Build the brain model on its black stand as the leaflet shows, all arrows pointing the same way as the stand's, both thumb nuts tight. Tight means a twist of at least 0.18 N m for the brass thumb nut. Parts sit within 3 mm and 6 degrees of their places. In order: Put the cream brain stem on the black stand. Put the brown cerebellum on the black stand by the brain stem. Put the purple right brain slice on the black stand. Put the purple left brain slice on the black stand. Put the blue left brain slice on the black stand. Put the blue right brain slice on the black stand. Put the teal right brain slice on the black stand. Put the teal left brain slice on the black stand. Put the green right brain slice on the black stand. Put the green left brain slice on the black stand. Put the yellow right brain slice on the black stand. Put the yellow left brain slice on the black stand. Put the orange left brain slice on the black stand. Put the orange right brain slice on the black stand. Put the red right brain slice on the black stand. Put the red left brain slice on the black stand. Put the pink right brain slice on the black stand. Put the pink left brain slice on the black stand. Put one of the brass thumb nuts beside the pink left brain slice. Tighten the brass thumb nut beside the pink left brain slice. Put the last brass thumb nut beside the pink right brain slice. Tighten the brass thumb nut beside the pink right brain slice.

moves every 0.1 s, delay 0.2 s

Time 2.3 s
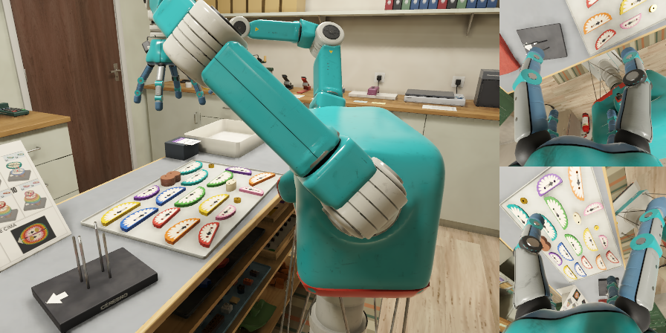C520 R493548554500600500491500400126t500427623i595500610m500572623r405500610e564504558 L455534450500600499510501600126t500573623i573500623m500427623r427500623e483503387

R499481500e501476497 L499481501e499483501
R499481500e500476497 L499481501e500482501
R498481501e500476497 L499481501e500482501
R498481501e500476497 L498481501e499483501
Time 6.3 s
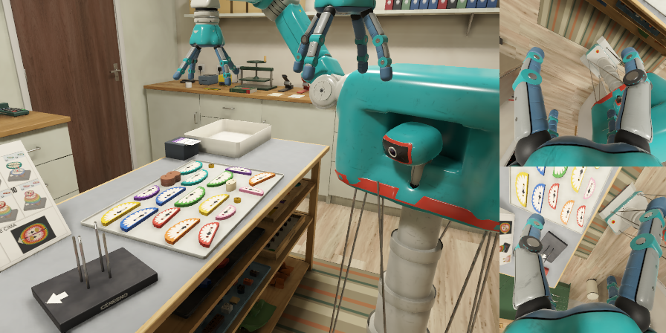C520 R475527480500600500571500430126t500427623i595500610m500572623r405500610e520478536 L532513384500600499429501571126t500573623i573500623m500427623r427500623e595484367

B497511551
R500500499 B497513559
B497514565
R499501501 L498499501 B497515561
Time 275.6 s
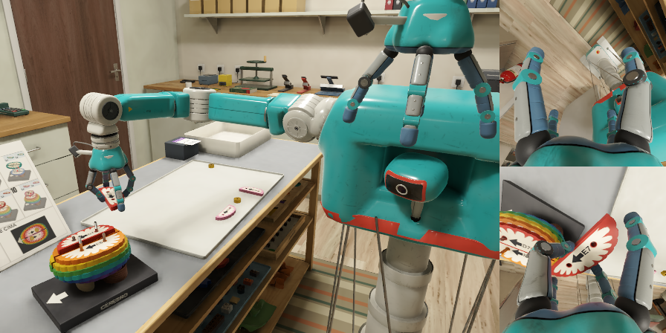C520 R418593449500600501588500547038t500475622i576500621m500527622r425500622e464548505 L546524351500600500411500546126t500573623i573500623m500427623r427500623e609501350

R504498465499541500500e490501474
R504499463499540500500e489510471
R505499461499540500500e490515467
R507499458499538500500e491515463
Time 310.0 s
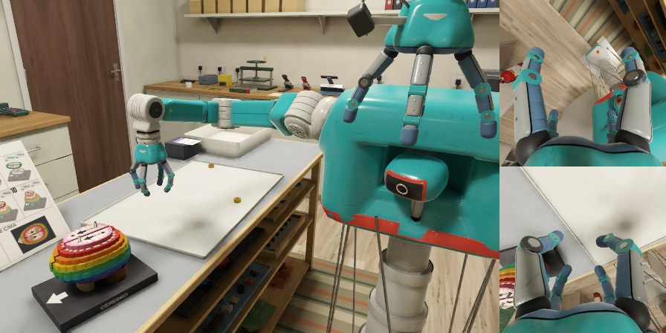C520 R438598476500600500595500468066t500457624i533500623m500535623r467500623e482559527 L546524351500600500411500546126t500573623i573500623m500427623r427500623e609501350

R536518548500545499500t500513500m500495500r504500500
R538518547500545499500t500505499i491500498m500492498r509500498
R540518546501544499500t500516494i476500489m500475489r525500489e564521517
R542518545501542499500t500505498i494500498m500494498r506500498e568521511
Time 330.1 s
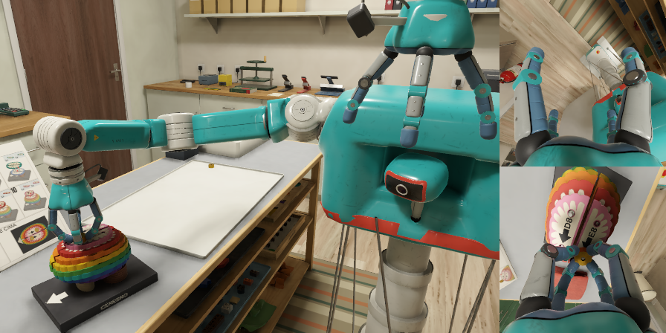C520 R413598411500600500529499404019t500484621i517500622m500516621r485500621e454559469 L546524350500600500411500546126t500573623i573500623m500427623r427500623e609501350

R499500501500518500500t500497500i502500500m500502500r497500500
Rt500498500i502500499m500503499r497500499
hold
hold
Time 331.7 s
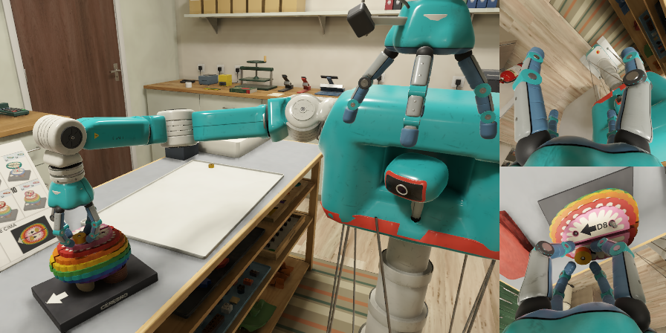C520 R413598411500600500599500486035t500476623i524500623m500524623r476500623e454556470 L546524351500600500411500546126t500573623i573500623m500427623r427500623e609501350

R499500501500443500500
R499500501500444500500
R499500501500444499500
R499500501499444499500
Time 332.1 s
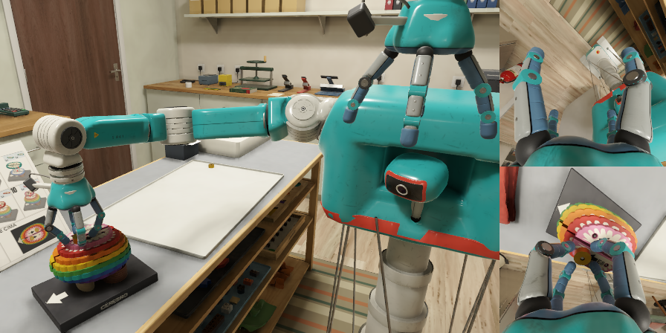C520 R413598411500600500576500564035t500476623i524500623m500524623r476500623e454555470 L546524350500600500411500546126t500573623i573500623m500427623r427500623e609501350

R498500501499444499500e500500500
R499500501500444500500
R499501501500444500500
R499500501500444500500
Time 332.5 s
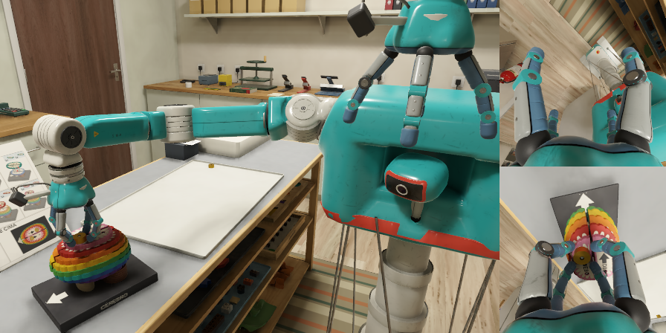C520 R413598411500600500503500600035t500476623i524500623m500524623r476500623e454554470 L546524351500600500411500546126t500573623i573500623m500427623r427500623e609501350

R499500501500444499500
R499500501500443499500
R498500501499443499500
R499500500499444500500t500501500i499500500m500499500r501500500
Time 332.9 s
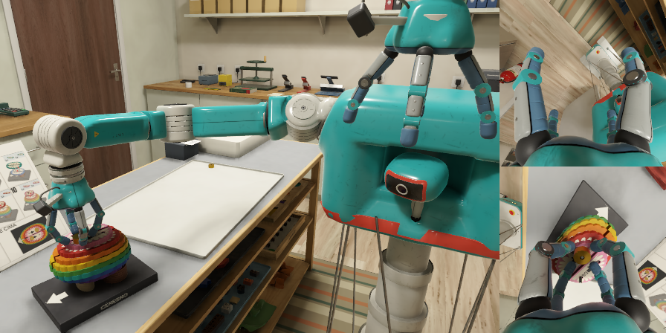C520 R413598411500600500428500570035t500476623i524500623m500524623r476500623e454553471 L546524351500600500411500546126t500573623i573500623m500427623r427500623e609501350

R499500501500444500500t500504500i496500500m500496500r505500500
R499500501500444500500
R498500501500444499500t500504500i495500500m500496500
R499501501500445499500t500504500i495500500m500495500r505500500
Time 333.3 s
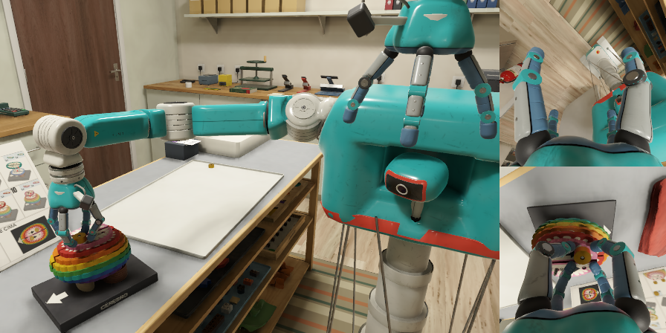C520 R413598411500600500400500492034t500477623i523500623m500523623r476500623e454552471 L546524351500600500411500546126t500573623i573500623m500427623r427500623e609501350

R499502501500477500500t500504498i493500497m500493497r507500497
R499501501500523500500t500516491i476500486m500476486r524500486e500502500
R499501501500550500500t500524484i466500475m500467476r533500475
R499500501500557500500t500521488i470500480m500472481r528500481
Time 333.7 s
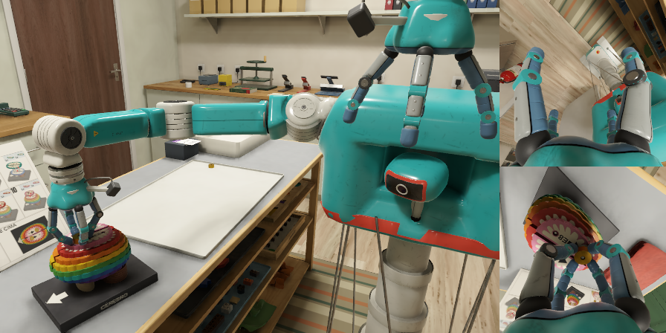C520 R413598411500600500425500434024t500481623i519500623m500518623r482500623e454551471 L546524350500600500411500546126t500573623i573500623m500427623r427500623e609501350

R499499501500557501500t500521488i470500479m500472481r529500480
R499499501500557501500t500521487m500472480
R498499501500557500500
R498499501500558500500
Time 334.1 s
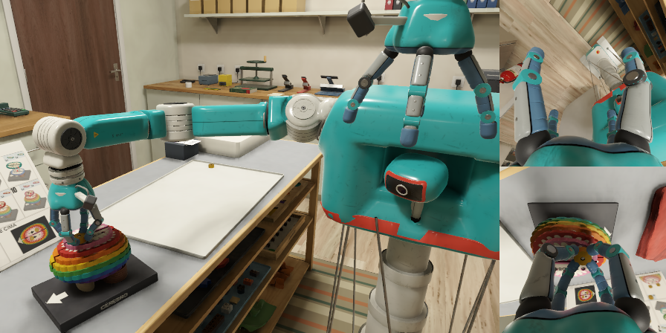C520 R413598411500600500400500507019t500483621i517500622m500516621r485500621e454552471 L546524350500600500411500546126t500573623i573500623m500427623r427500623e609501350

R498499501500558501500t500523486i467500476m500469478r531500477e500504499
R498499501500557501500t500525482i464500471m500466473r535500472
R498500501500557501500t500528480i462500467m500464469r537500468
R498499501500558501500m500464468r537500467
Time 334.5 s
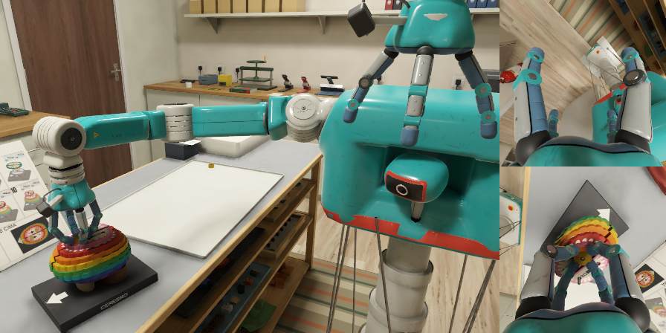C520 R413598411501600500440500580019t500483621i517500621m500516621r484500621e454554471 L546524351500600500411500546126t500573623i573500623m500427623r427500623e609501350

R498499501500558501500t500527480m500464469r537500468
R498499501500557500500i463500468
R498499501500557500500
R498499501500558500500
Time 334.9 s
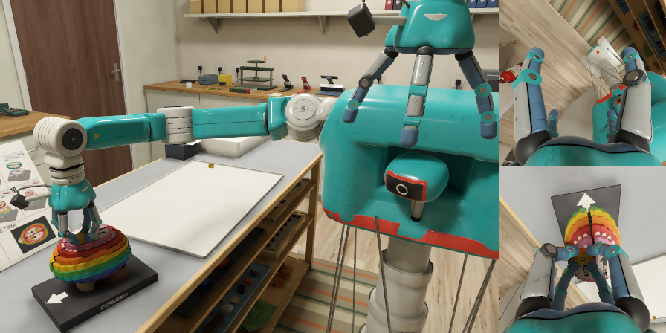C520 R414598411500600500521500598018t500484621i516500621m500516621r485500621e454555471 L546524350500600500411500546126t500573623i573500623m500427623r427500623e609501350

R498499501500558501500
R498499502500558501500
R498499502500557500500e500505498
R498500502500557500500
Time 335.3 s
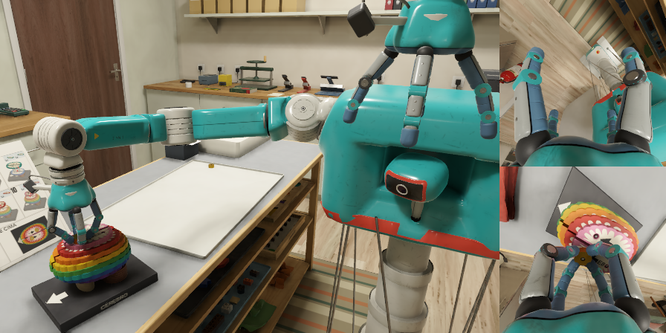C520 R413598411500600500587500549018t500484621i516500621m500516621r485500621e454555470 L546524350500600500411500546126t500573623i573500623m500427623r427500623e609501350

R498500502501558500500
R498499502501558500500
R498500502500557500500
R498500502500557500500
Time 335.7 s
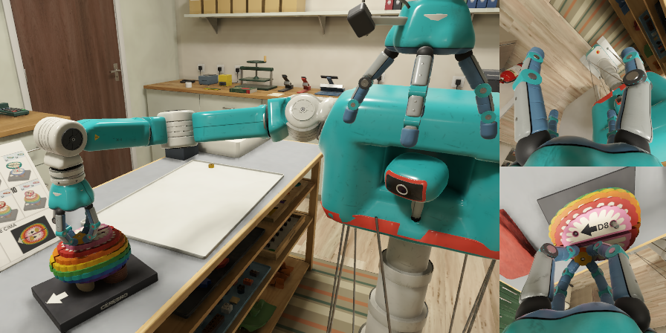C520 R413598410500600500594500466018t500484621i516500621m500516621r485500621e454557470 L546524350500600500411500546126t500573623i573500623m500427623r427500623e609501350

R499500502500558500500
R499500502501557500500t500525483i465500471m500466472r534500472
R499500502501547500500t500512494i481500490m500482490r518500490e501505498
R499500502500534500500t500499500i500500501m500500501r500500501
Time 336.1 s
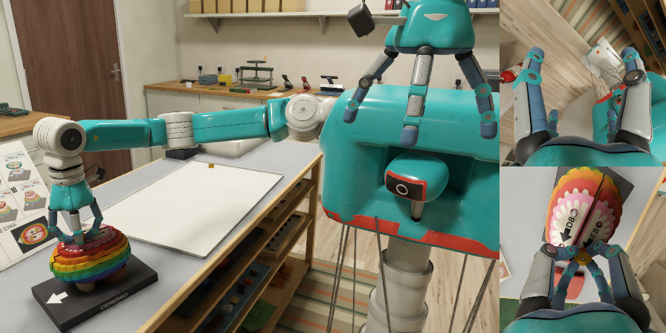C520 R413599411500600500536500407018t500484621i516500621m500516621r485500621e454558470 L546524350500600500411500546126t500573623i573500623m500427623r427500623e609501350

R499500502500526500500t500498500i501500500m500501500r499500500
R499500501500523500500t500497500i502500500m500502500r497500500
R499501501500522500500i502500499m500502499e502513494
R499501501500515500500e503517493
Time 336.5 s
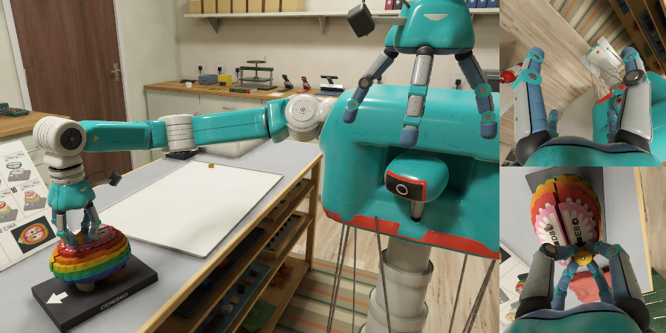C520 R413598411500600500480500402023t500482622i519500623m500518622r483500622e454560469 L546524350500600500411500546126t500573623i573500623m500427623r427500623e609501350

R499501501500506500500
hold
R499500501500500500500
R499500501500499500500
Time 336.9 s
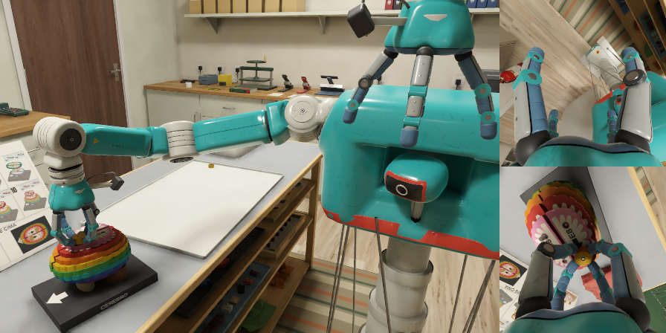C520 R413598411500600500459500409026t500480621i520500622m500520621r481500622e455565467 L546524350500600500411500546126t500573623i573500623m500427623r427500623e609501350

R499500501500481500500
R499500501500459499500
R499499500500447499500t500499500i501500500m500501500r498500500e498485505
R499498500499444500500e496479507
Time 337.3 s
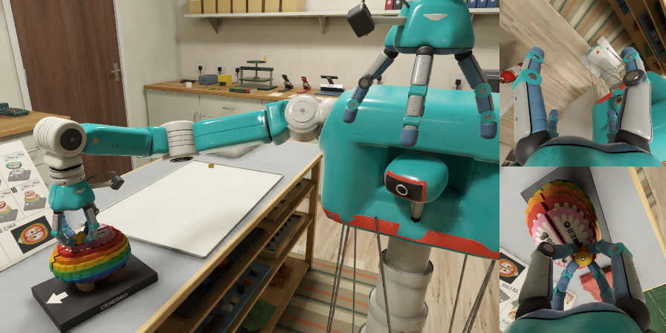C520 R413598411500600500469500405026t500480621i520500622m500520621r481500622e455564467 L546524350500600500411500546126t500573623i573500623m500427623r427500623e609501350

R499499501499444500500
R499500501500444499500t500498501i502500501m500502501r497500501
R498500500500444499500t500497501i503500501m500503501r497500501
R498500501499444500500r497500501
